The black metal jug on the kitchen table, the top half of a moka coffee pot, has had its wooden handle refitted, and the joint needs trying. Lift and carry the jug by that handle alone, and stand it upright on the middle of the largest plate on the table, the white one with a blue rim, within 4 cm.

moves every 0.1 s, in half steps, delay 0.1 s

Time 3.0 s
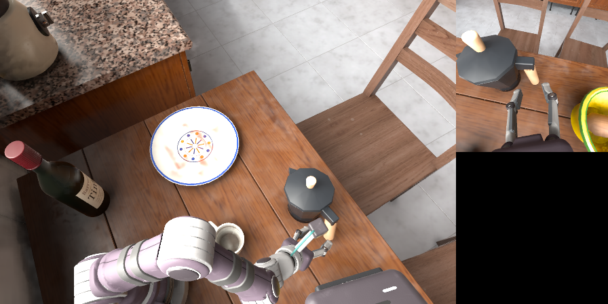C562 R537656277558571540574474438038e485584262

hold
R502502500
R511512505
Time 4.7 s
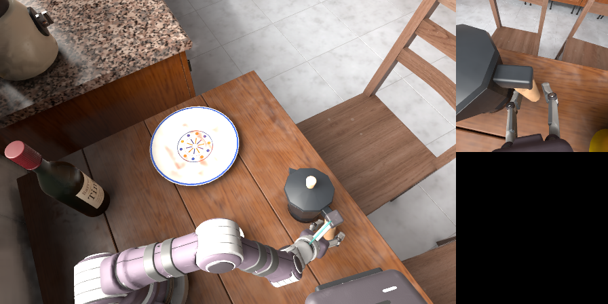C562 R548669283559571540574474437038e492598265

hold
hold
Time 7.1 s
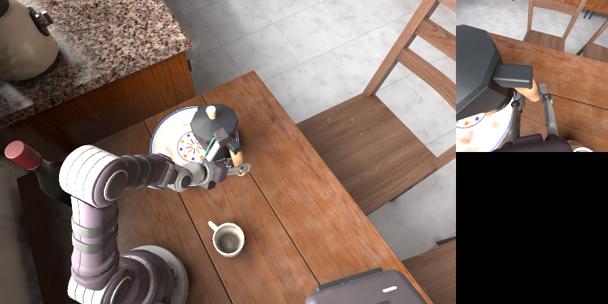C562 R494652321556571543578473443024e457576283

R403532565502496500500
R423538553
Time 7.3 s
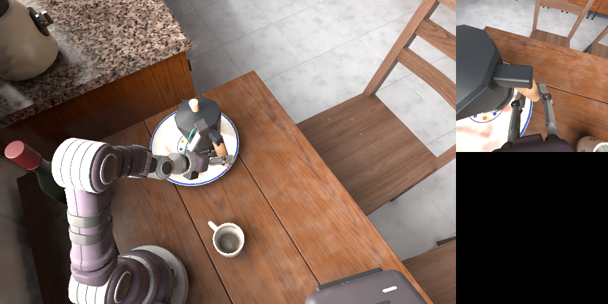C562 R486654326556571543578473443024e453579288

R446540536
R466538522501498502500
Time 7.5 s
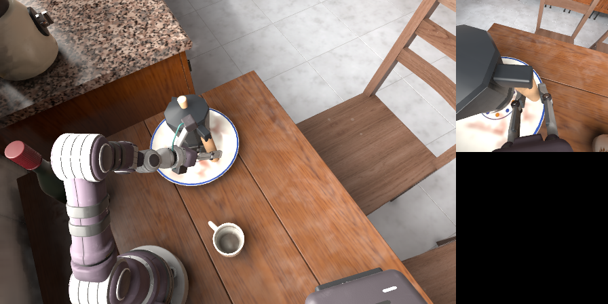C562 R481657330556571544578473444024e450582291

R483528510
R493516504
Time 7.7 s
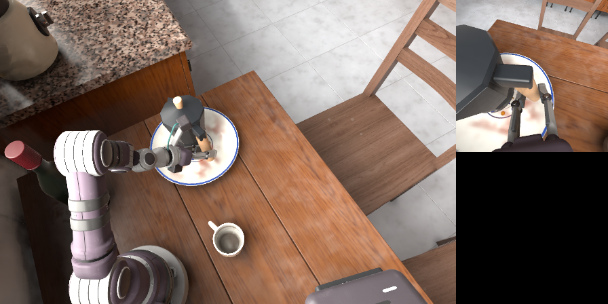C562 R479660331555571544579474444024e449584294

hold
hold
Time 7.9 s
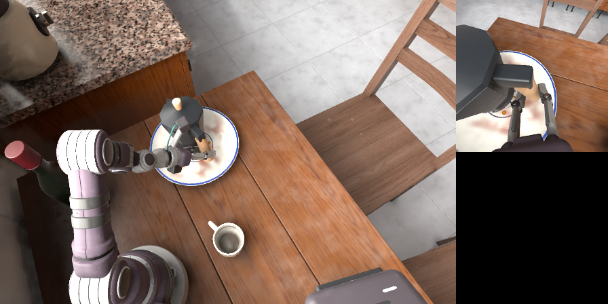C562 R478661331555571544579474444024e449585294

R500500500
R500500500502500500500
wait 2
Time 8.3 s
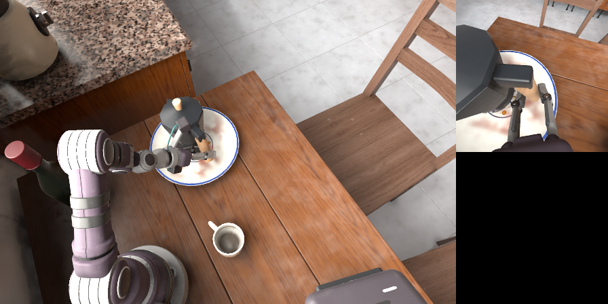C562 R478661331555571545579474444024e449585294

R500510500502500500500
R500522500504500499500
R500530500
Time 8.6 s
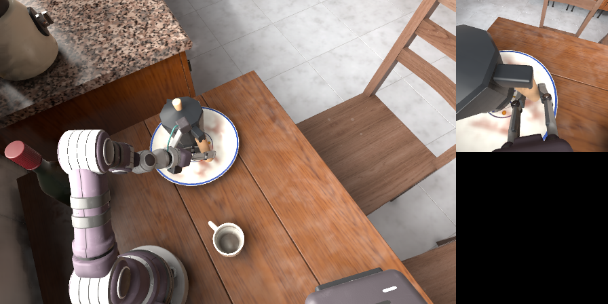C562 R478662331555571545579474444024e449586295

R498530500
R498524500
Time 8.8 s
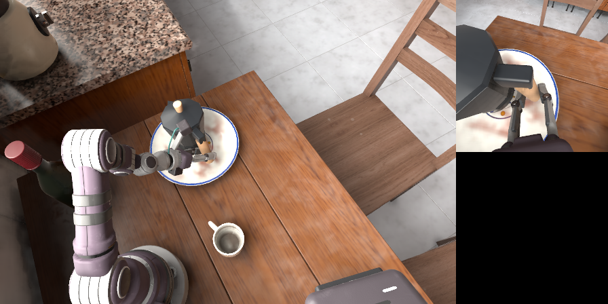C562 R478665331555570545579474444024e449589297

R498518500
hold
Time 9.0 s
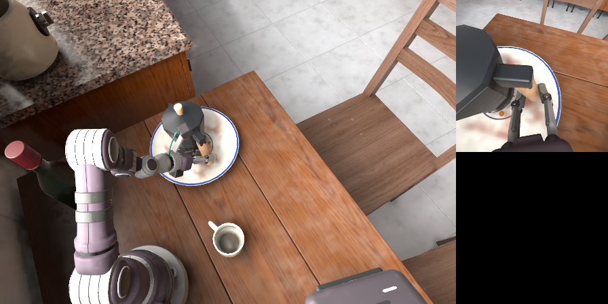C562 R478667331555570546579474444024e448590298

hold
R500500500502500500500
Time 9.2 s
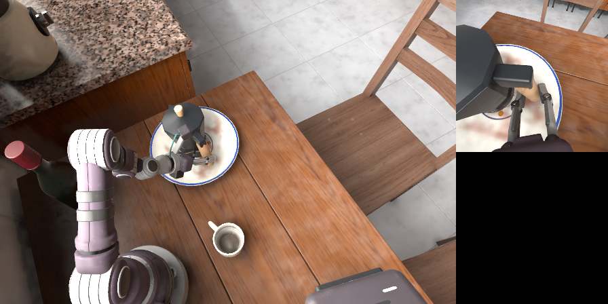C562 R478668331555570546579474444024e448591298

hold
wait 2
R500502502500500500514
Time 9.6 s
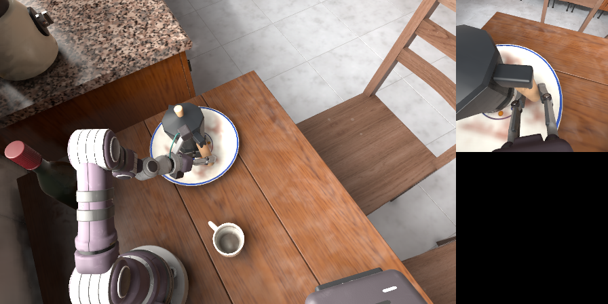C562 R478668331555569546579475444024e448591298

hold
hold
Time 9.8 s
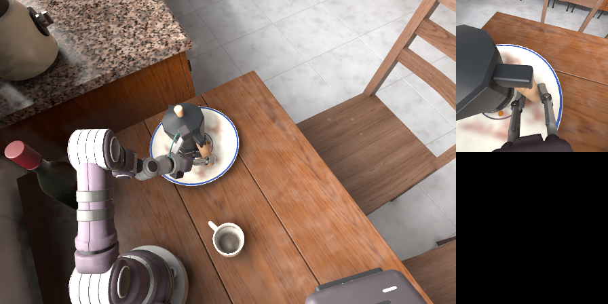C562 R478668331555570546579474444026e448591298

hold
hold
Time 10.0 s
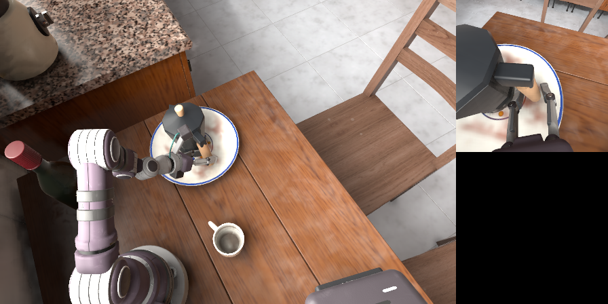C562 R478668331555570546579474444038e448591298

hold
R495494495
R486482488
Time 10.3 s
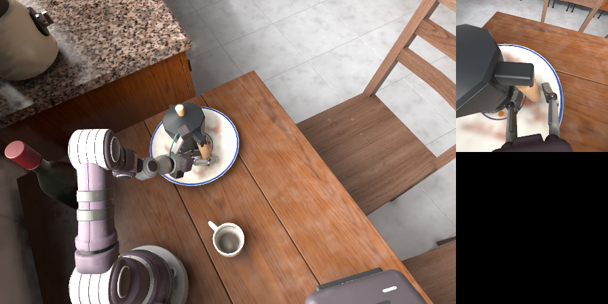C562 R478668331555570546579475444038e448591298

R471464476
R456446462
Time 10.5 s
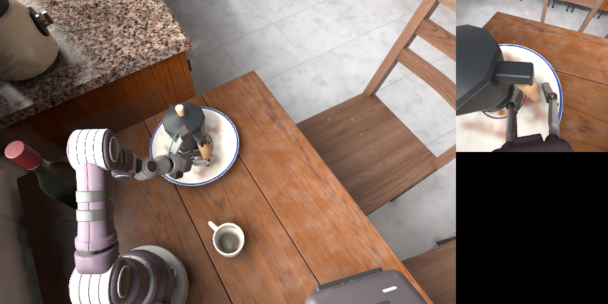C562 R477666330555569546579475444038e447589297

R446430453
R440424450
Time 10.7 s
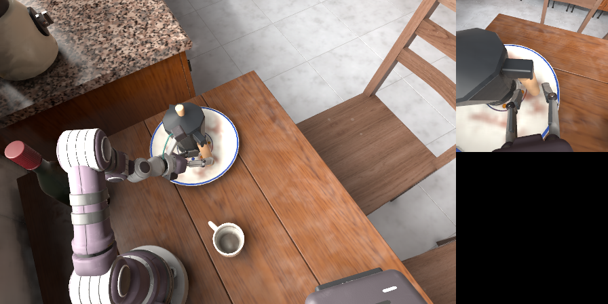C562 R473662327555570546579475444038e445584293

R444428453
R452440459
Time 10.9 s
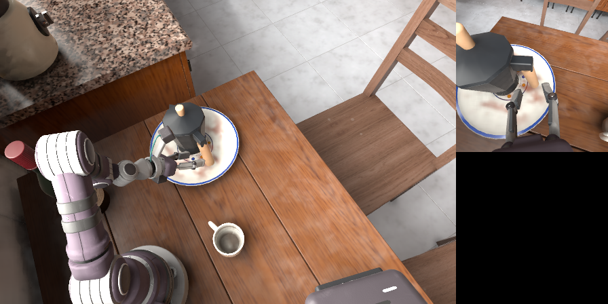C562 R468656323555570546579475444038e442579288

R468456469
R482474483
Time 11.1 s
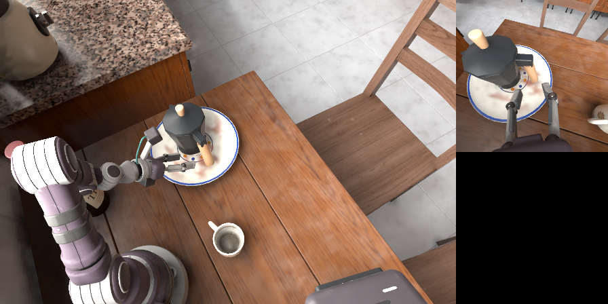C562 R465651320555570546579475444038e441575283

hold
hold
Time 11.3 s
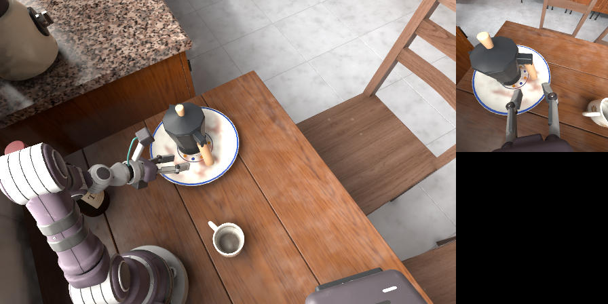C562 R463649319555569546579475444038e441574282

hold
R500500500
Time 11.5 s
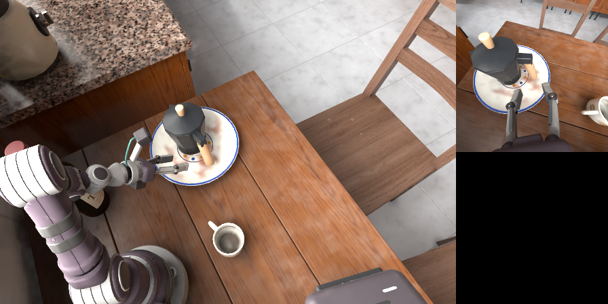C562 R463649319555569546579475444038e441574282

hold
hold
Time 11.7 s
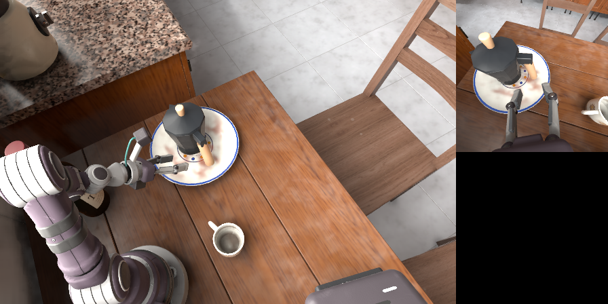C562 R463649319555569546579475444038e441574282

hold
hold
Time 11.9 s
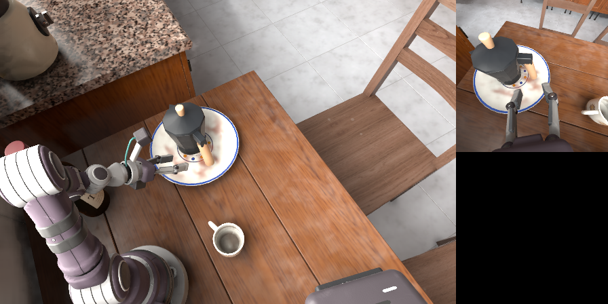C562 R463649319555569546579475444038e441574282

hold
hold
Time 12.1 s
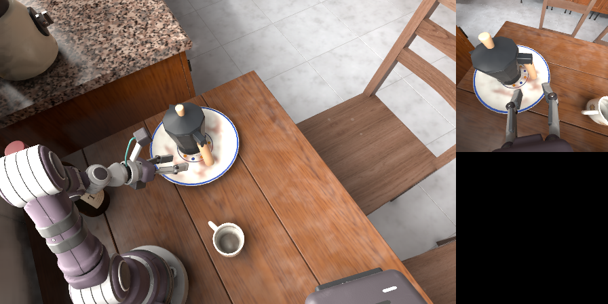C562 R463649319555569546579475444038e441574282

done
